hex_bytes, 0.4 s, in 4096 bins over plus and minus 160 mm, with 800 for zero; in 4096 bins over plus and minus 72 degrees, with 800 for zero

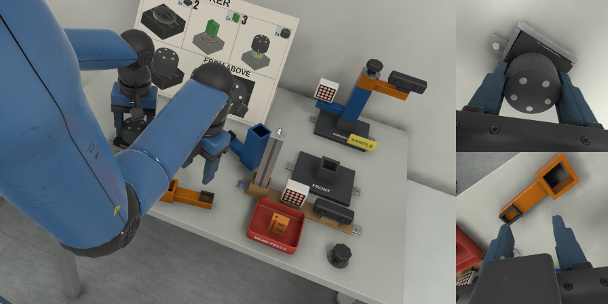R 44 639 561, 0 100 1, -78 0 63, 50. L -108 679 693, 0 100 0, -100 0 -3, 58. Base. Camera 1529, 12 71 69, 99 -17 0

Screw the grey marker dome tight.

80080080080080080077C802803804800801D577A6800800800
